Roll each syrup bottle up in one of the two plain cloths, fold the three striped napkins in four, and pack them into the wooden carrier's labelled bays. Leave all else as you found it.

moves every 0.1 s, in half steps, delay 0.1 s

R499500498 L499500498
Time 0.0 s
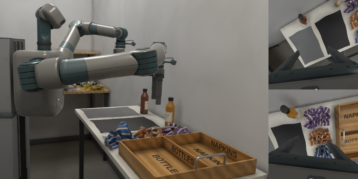C509 R534569580500600500507500400128e512514499 L482547673500600500507500400128e405472709

B498503503
B492512512
B485524525
B477535536
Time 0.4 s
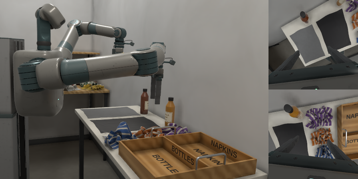C509 R530570589499600501511501401128e510514508 L475546681499600500511500401128e396472714

B471543544
R495500503 B468547549
L496500499 B467549551
B467548551
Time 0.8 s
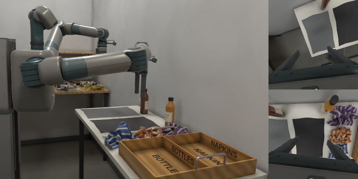C509 R511569625500600500523500403128e504514536 L445547709500600500524500403128e368472728

B469545547
B474538541
B481529532
B488519520
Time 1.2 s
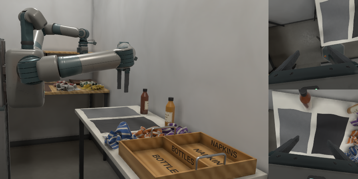C509 R484569661500600499537499407128e488514577 L406547735500600499537499407128e323472744

B495508508
hold
hold
R509502482503500495500 B500501500
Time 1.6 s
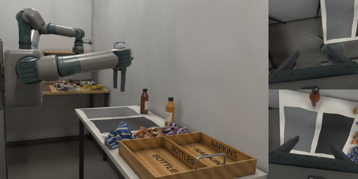C509 R482570663500600500538500408128e487514580 L404547736500600500539500408128e319472745

R519502466505498489500
R538502444507496483500
R552506429509496480500
R563508417512496476500
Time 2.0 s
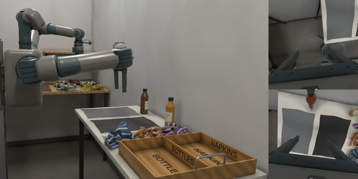C509 R487570657508600503540500408128e489514571 L402547737500600499539499408128e318472745

R567508412513496473500
R570510407514494469500
R574510406515494467500
R576512406515494467500
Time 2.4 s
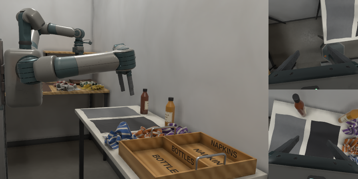C509 R500571642525596513543501410128e492516549 L403547737500600499539500408128e318472745

R578512407515494467500
R577512413515494467500
R575512419515494467500
R571514428515494467500
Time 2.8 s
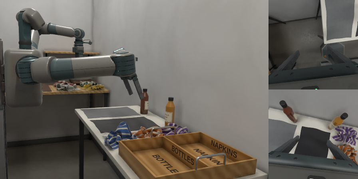C509 R512573629540589522546501411128e491520533 L403547737500600499539500408128e318472745

R566516437517494467492
R568520446517492467500
R569526450519492468492
R574532453519492466500
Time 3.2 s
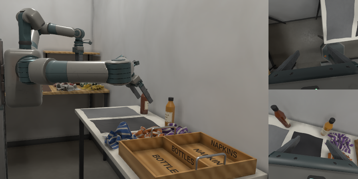C509 R526577618556575533550501414115e486529510 L403547737500600499539500408128e318472745

R576536456521492466495
R575538458521492466500e460556423
R572538461521492466495
R567536466518492470500
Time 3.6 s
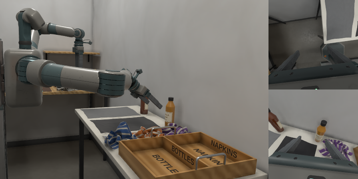C509 R537582612566561543554501416105e481537500 L403547737500600500539500408128e319472745

R557536472516492471495
R547530477512494476500
R533524484511496482500
R519514491507498489500
